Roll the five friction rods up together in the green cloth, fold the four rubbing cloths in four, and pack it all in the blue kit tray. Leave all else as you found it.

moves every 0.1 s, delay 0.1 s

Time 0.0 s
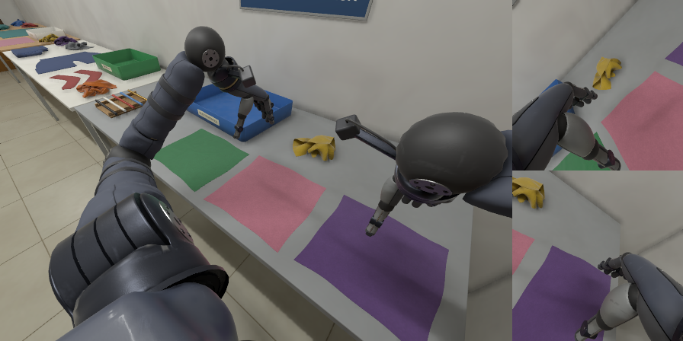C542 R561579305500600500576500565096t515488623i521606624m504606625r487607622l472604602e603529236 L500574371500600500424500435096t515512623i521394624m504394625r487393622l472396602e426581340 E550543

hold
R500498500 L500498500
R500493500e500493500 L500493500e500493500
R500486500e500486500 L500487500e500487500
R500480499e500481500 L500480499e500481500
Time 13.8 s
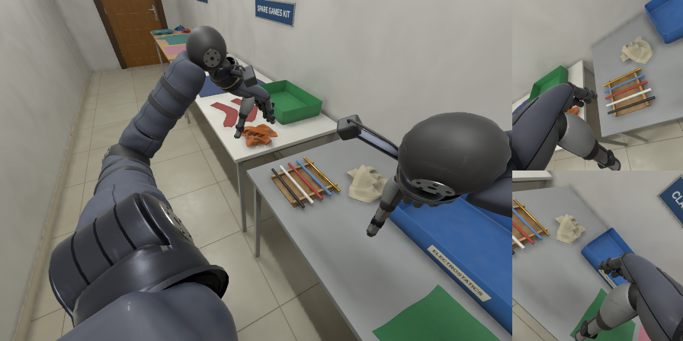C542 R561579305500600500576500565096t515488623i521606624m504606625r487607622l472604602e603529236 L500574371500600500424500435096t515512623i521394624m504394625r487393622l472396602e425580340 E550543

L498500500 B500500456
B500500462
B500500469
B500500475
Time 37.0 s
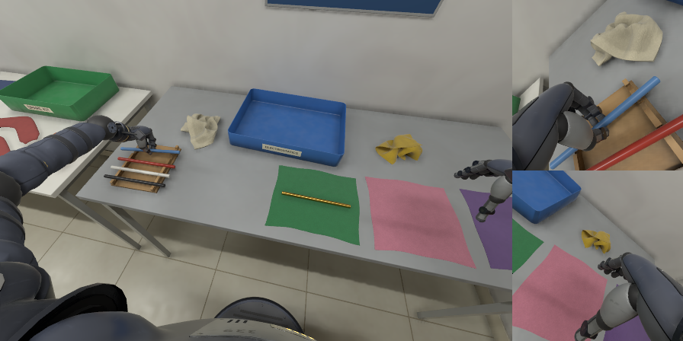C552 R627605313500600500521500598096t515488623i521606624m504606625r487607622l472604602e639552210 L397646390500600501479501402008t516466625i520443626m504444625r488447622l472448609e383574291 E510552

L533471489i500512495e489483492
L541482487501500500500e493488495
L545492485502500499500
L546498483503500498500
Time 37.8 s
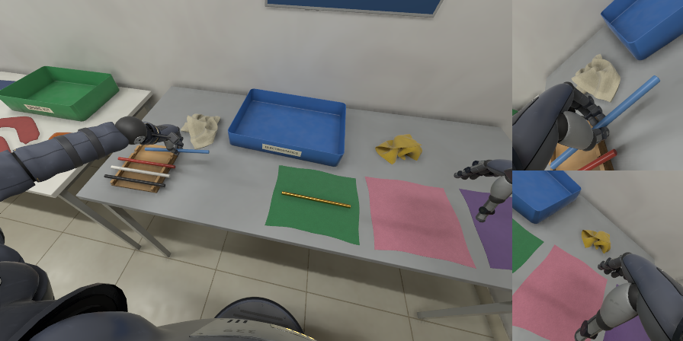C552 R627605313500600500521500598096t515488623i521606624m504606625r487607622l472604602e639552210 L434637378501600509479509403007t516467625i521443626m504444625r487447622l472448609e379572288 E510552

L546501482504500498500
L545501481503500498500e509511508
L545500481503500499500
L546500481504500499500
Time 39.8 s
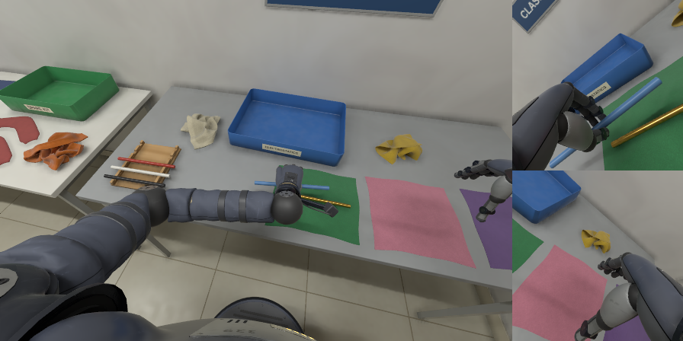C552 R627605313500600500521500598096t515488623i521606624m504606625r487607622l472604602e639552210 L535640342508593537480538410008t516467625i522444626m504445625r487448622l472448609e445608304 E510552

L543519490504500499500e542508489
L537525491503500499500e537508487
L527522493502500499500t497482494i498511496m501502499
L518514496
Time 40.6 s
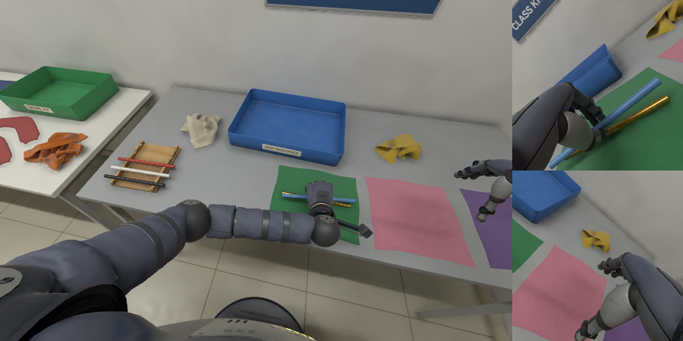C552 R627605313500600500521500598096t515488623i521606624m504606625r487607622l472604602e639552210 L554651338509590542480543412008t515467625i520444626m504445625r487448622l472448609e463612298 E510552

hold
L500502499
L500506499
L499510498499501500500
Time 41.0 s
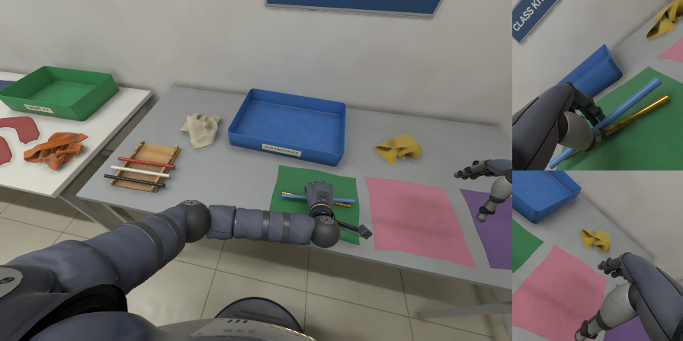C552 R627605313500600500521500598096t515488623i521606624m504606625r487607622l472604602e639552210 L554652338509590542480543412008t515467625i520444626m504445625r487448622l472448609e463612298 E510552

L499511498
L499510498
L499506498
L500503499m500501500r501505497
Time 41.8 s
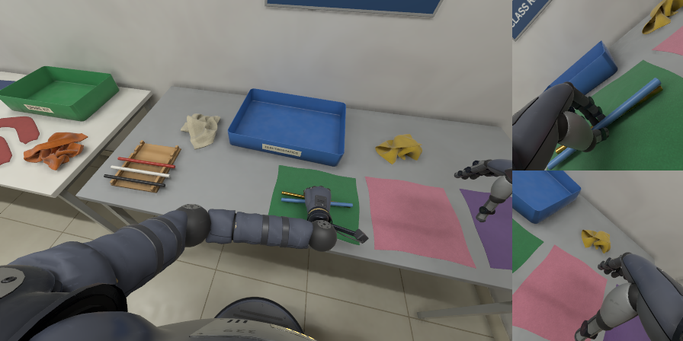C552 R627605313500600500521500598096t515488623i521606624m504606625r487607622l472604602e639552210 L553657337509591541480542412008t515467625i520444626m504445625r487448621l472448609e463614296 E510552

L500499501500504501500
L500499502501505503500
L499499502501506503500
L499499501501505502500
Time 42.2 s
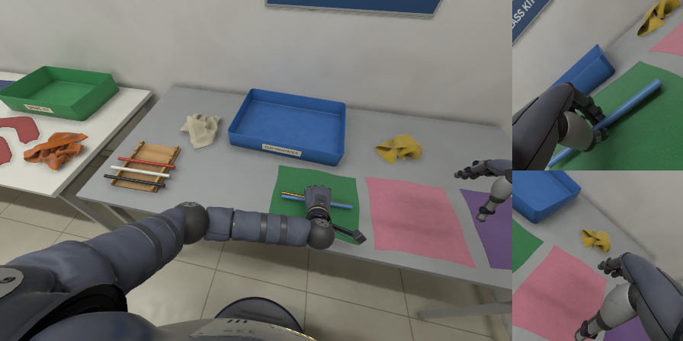C552 R627605313500600500521500598096t515488623i521606624m504606625r487607622l472604602e639552210 L553656337510591541472542414008t515467625i520444626m504444626r488447621l472448609e461613298 E510552

L500500501500504502500e498495506
L501500501500502501500
hold
L500500499
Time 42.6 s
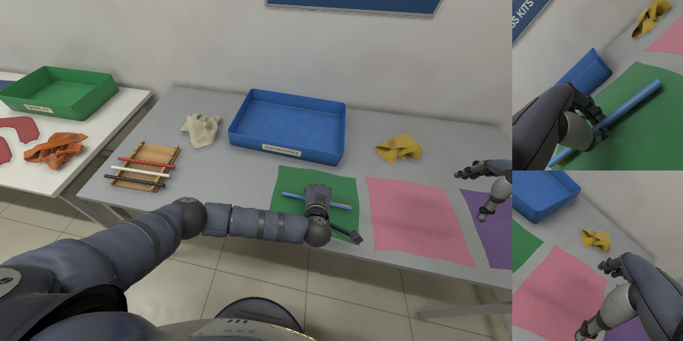C552 R627605313500600500521500598096t515488623i521606624m504606625r487607622l472604602e639552210 L554656338510591541468542415008t515467625i520444626m504444626r488447621l472448609e460611300 E510552

hold
Lm500502499r501503499
hold
Lt499491497i500506498m500501499r500502499
Lt501500500i500500501m500501500r500501500
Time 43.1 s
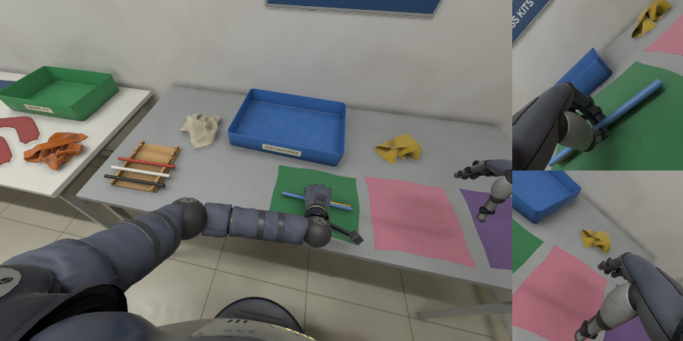C552 R627605313500600500521500598096t515488623i521606624m504606625r487607622l472604602e639552210 L554656338510591541468542415008t515467625i520444626m504444625r488446621l472448609e460611300 E510552

Lt500501500i500498500m500498500r500499500l500498500
Lt500502500i500497499m500497500r500497500l500497500
Lt499503500i500495500m500496500r500496500l500495500
Lt499504500i500494500m500494500r500493500l501494500
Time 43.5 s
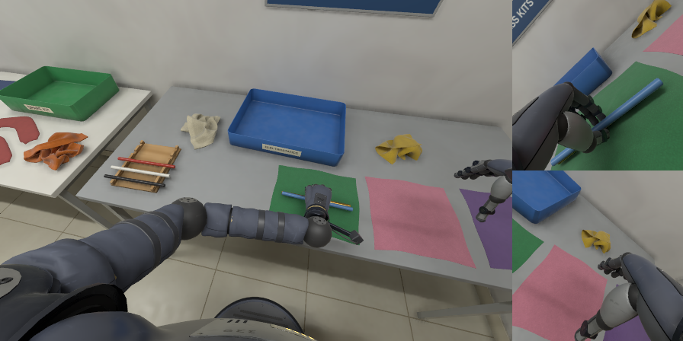C552 R627605313500600500521500598096t515488623i521606624m504606625r487607622l472604602e639552210 L554656338510591541468542415015t515470625i521440626m504441625r488444621l472445609e460611300 E510552

Lt500501500r500494500l500493500
Lt500498500i500499499r500495500l500493500
Ll500494500
hold
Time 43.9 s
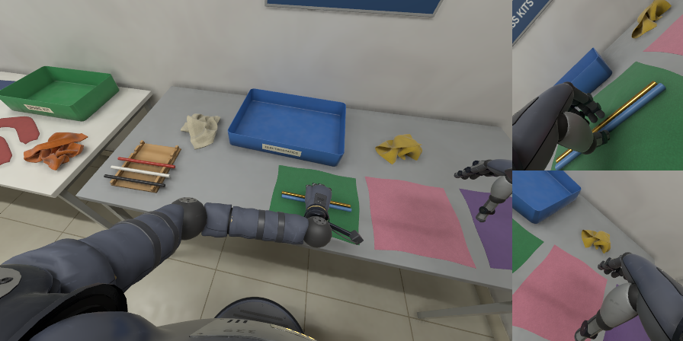C552 R627605313500600500521500598096t515488623i521606624m504606625r487607622l472604602e639552210 L554656338510591541468542415018t515471625i521437625m504437625r488437621l472436609e460611300 E510552

hold
hold
hold
hold
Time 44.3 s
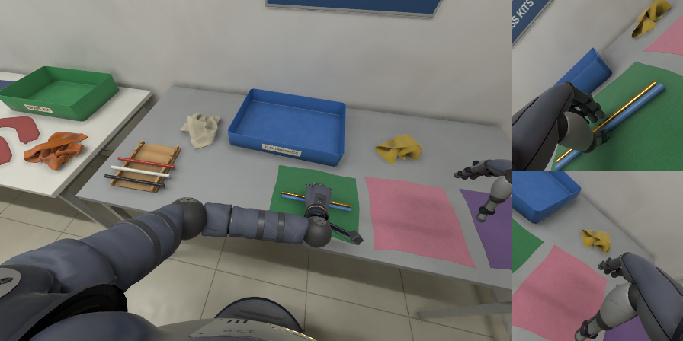C552 R627605313500600500521500598096t515488623i521606624m504606625r487607622l472604602e639552210 L554656338510591541468542415018t515470625i521437625m504437625r488437621l472434609e460611300 E510552

Lt500499500
hold
hold
hold
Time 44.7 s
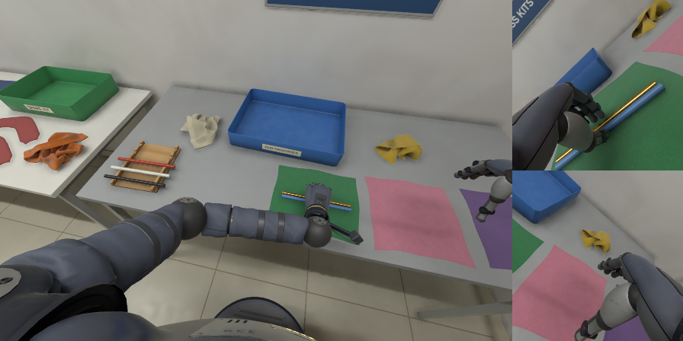C552 R627605313500600500521500598096t515488623i521606624m504606625r487607622l472604602e639552210 L554656338510591541468542415017t515469625i521437625m504437625r488437621l472434609e460611300 E510552

hold
L500487500t500502500i500498500m500498500r500498500l500498500
L499474500499500500500t500503500i500497500r500497500
L496470502493498501500l500498500
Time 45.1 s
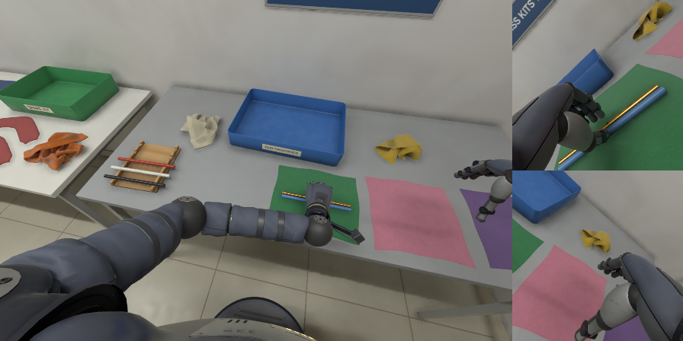C552 R627605313500600500521500598096t515488623i521606624m504606625r487607622l472604602e639552210 L554651338510591541468541415020t515471625i521436625m504435625r488435621l472433609e460610301 E510552

L491472504487496502500m500499500e498488512
L485475506484495503500
L479479508484495503500r500499500l500499500
L473484509483495503500
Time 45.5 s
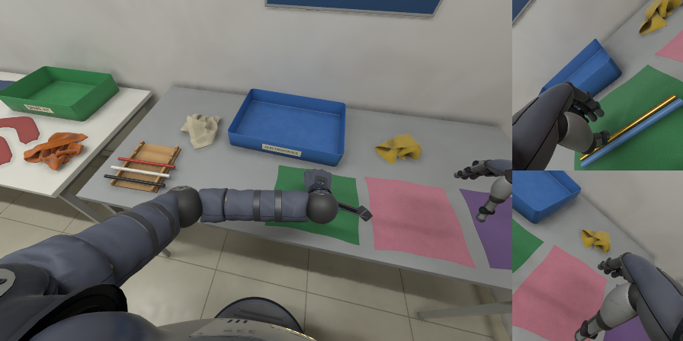C552 R627605313500600500521500598096t515488623i521606624m504606625r487607622l472604602e639552210 L547641339505598521473521406022t515472625i521434625m504434625r488434621l472432609e457606305 E510552

L469488510484495503500
L465493510487496503500
L461498510491497502500e469496506
L456500512
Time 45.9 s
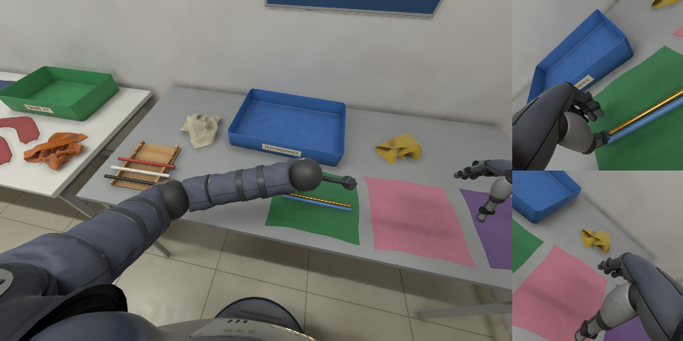C552 R627605313500600500521500598096t515488623i521606624m504606625r487607622l472604602e639552210 L532637343500600501479501402022t515472625i521434625m504434625r488433621l472431609e447604308 E510552

L452500513
L451500513
L452500513
L453500514e456490494
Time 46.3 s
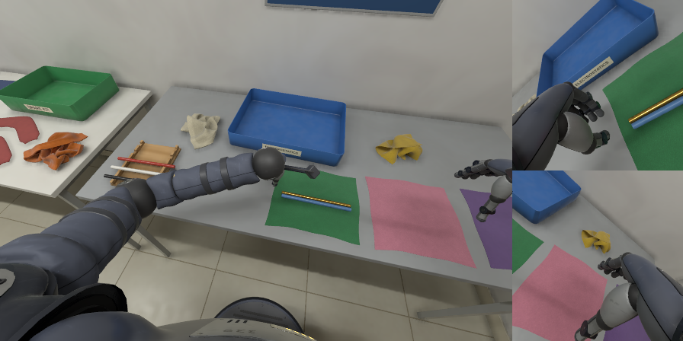C552 R627605313500600500521500598096t515488623i521606624m504606625r487607622l472604602e639552210 L511637348500600501479501402022t515472625i521434625m504434625r488433621l472431609e428603306 E510552

L453500514
L452500514
L452501514499500500500
L452500514
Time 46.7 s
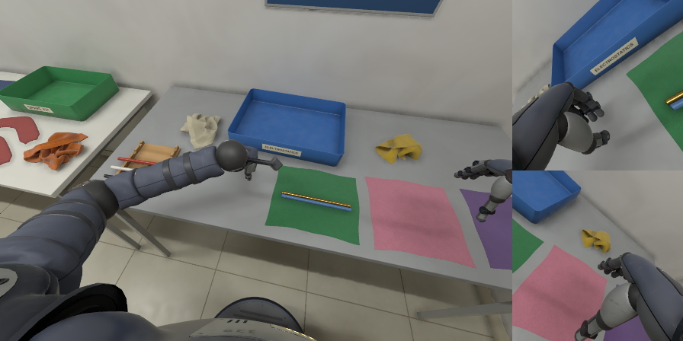C552 R627605313500600500521500598096t515488623i521606624m504606625r487607622l472604602e639552210 L490637354500600500479500402022t515472625i521434625m504434625r488433621l472431609e409598302 E510552

L452500514
L452500514e465481486
L452500515
L452500515
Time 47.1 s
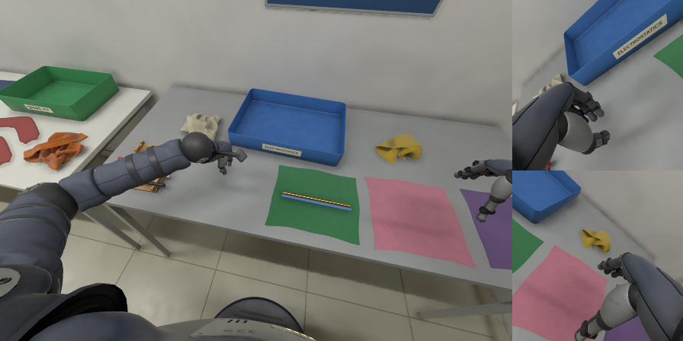C552 R627605313500600500521500598096t515488623i521606624m504606625r487607622l472604602e639552210 L469637360500600500479500402022t515472625i521434625m504434625r488433621l472431609e394590295 E510552

L452500514
L452500514
L452500514
L452500514
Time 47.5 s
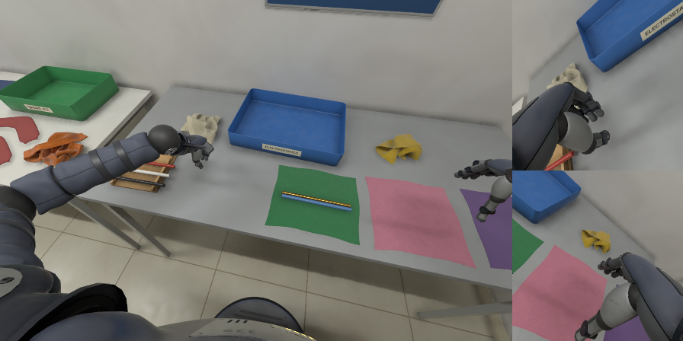C552 R627605313500600500521500598096t515488623i521606624m504606625r487607622l472604602e639552210 L449637366500600500479500402022t515472625i521434625m504434625r488433621l472431609e384583288 E510552

L452500513
L453500513
L453500513
L452500513e490485492
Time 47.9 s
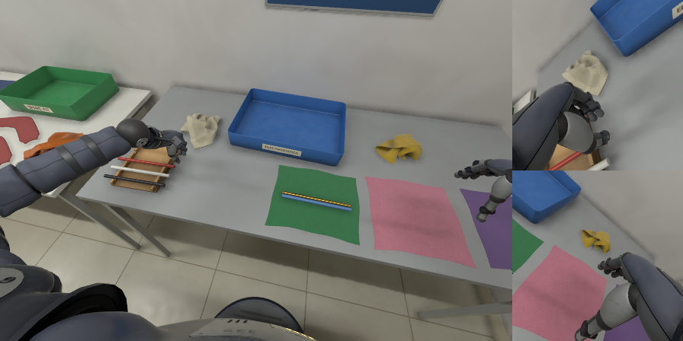C552 R627605313500600500521500598096t515488623i521606624m504606625r487607622l472604602e639552210 L428637372500600500479500402022t515472625i521434625m504434625r488433621l472431609e378577282 E510552

L451500512
L451500512
L453504511
L456514510
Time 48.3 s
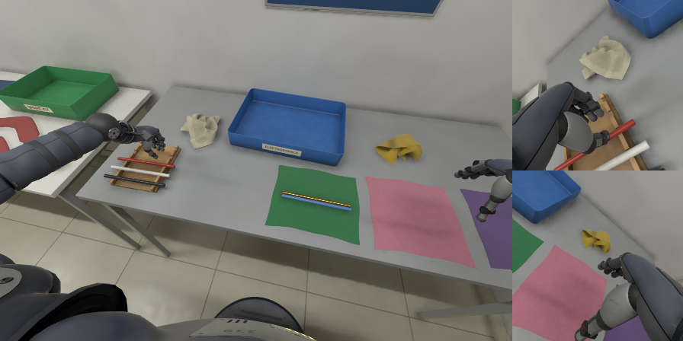C552 R627605313500600500521500598096t515488623i521606624m504606625r487607622l472604602e639552210 L407638377500600500479500402022t515472625i521434625m504434625r488433621l472431609e375573280 E510552

L460523509
L471522506
L482515504
L491507502
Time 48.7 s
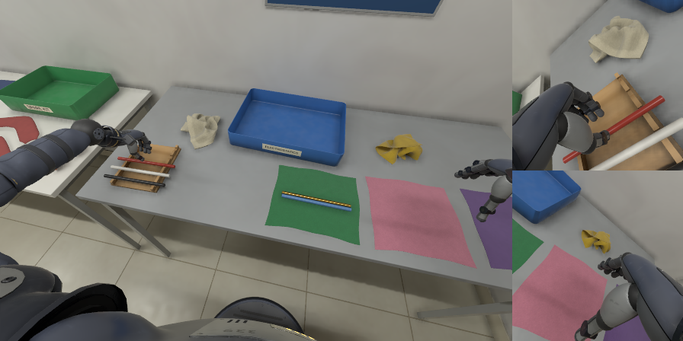C552 R627605313500600500521500598096t515488623i521606624m504606625r487607622l472604602e639552210 L393646380500600500479500402022t515472625i521434625m504434625r488433621l472431609e377576281 E510552

hold
hold
hold
L500505500
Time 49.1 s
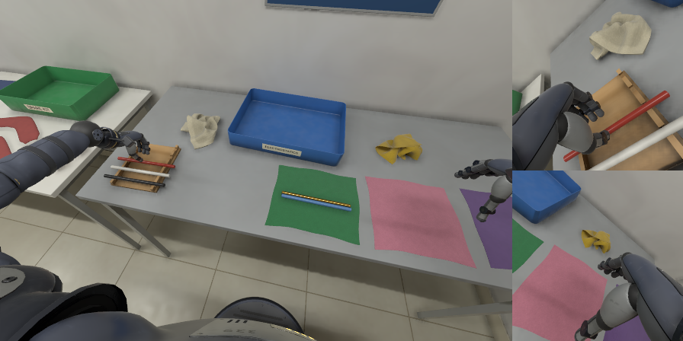C552 R627605313500600500521500598096t515488623i521606624m504606625r487607622l472604602e639552210 L393647380500600500479500402022t515472625i521434625m504434625r488433621l472431609e377576281 E510552

L501510500r500501500l500501500
L501515499
L500517499
L500515500
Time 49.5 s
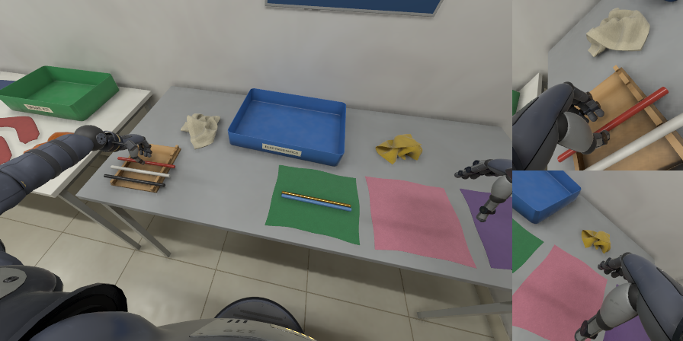C552 R627605313500600500521500598096t515488623i521606624m504606625r487607622l472604602e639552210 L393652380500600500479500402023t515472625i521434625m504434625r488434621l472432609e378579282 E510552

L501509500
L500504500
hold
hold
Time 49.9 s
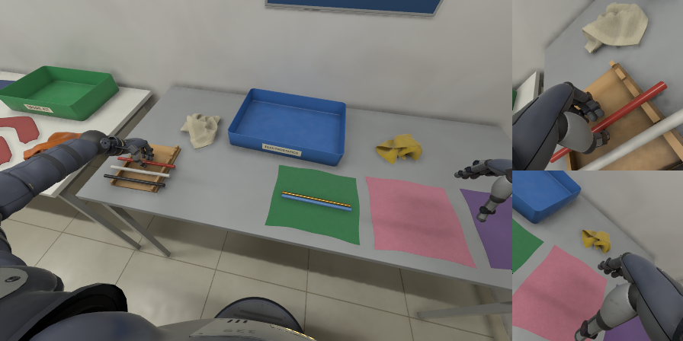C552 R627605313500600500521500598096t515488623i521606624m504606625r487607622l472604602e639552210 L393655380500600500479500402023t515472625i521434625m504434625r488434621l472432609e379580282 E510552

hold
Lt500493500i500505500m500505500r500504500l500505500
hold
Lt500493500i500505500m500505500r500504500l500506500
Lt500499500i500505500m500505500r500504500l500506500
Lt500499499i500505500m500505500r500504500l500506500
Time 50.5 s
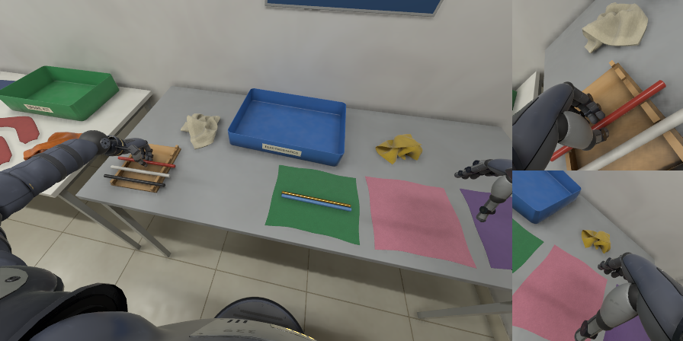C552 R627605313500600500521500598096t515488623i521606624m504606625r487607622l472604602e639552210 L393655380500600500479500402011t515466625i521440626m504440626r488438621l472438609e379580282 E510552

Li500501500m500503500r500504500l500506500
Lt501489497i500503499m500500499r500506500l500503500
Lt502482495i500505498m500501498
Lt502479493i500509496m500504497r500502499
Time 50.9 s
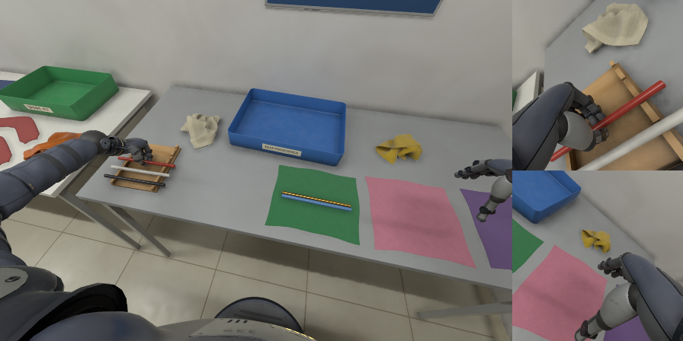C552 R627605313500600500521500598096t515488623i521606624m504606625r487607622l472604602e639552210 L393655380500600500479500402009t515466625i521442626m504442626r488443622l472445610e379580282 E510552

Lr500504498
hold
Lt502482494r500503499
Lm500504499
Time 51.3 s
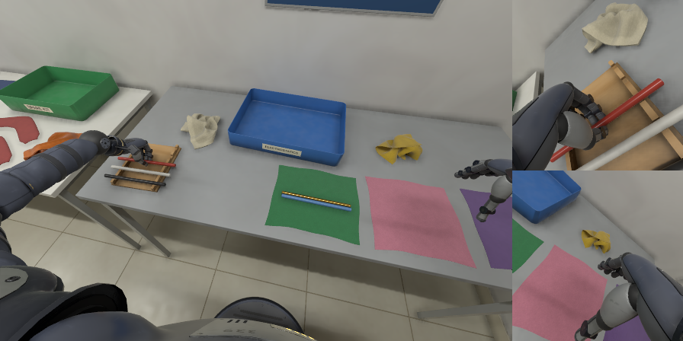C552 R627605313500600500521500598096t515488623i521606624m504606625r487607622l472604602e639552210 L393655380500600500479500402008t515464624i521441625m504442625r487443622l472445610e379580282 E510552

Lt501482494
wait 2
L500487500
L502474499
L510465496
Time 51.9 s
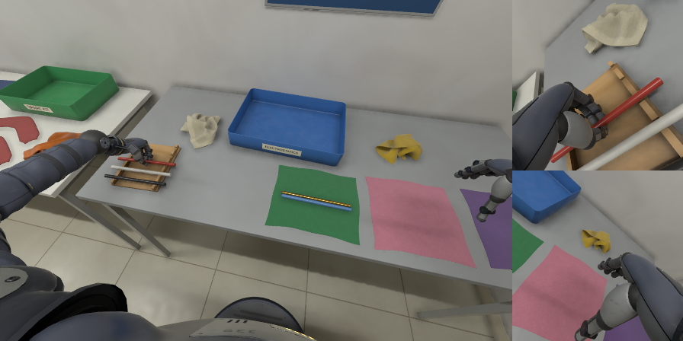C552 R627605313500600500521500598096t515488623i521606624m504606625r487607622l472604602e639552210 L393651380500600500479500402008t515464625i521441625m504442625r487444622l472445610e377577281 E510552

L522464492
L532471489501500500500
L540482487
L545493485502501500500e498495498
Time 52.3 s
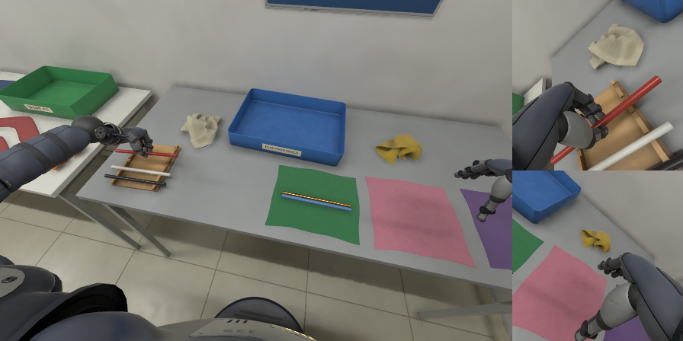C552 R627605313500600500521500598096t515488623i521606624m504606625r487607622l472604602e639552210 L404638377500600501479501402008t515464625i521441625m504442625r487444622l472445610e374572278 E510552

L546498485503501499500
L547500485504501498500t500483494i499510497r501504498
L547501484504501498500
L546501484504500499500
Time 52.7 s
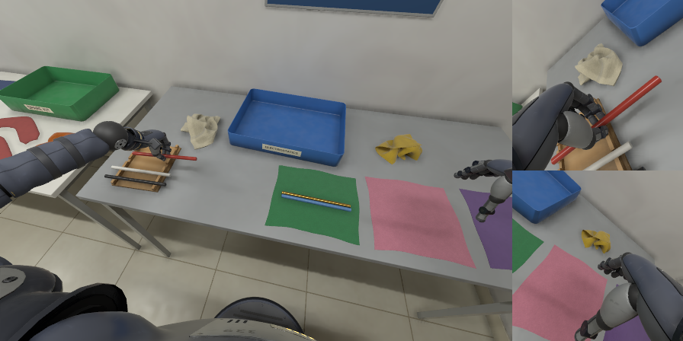C552 R627605313500600500521500598096t515488623i521606624m504606625r487607622l472604602e639552210 L424637370501600506478506403008t515464625i521441626m504442625r488444621l472445610e375574278 E510552

L546500484504500499500r500502499
L547501484504501498500
L546500485503501499500
L546501484503500499500
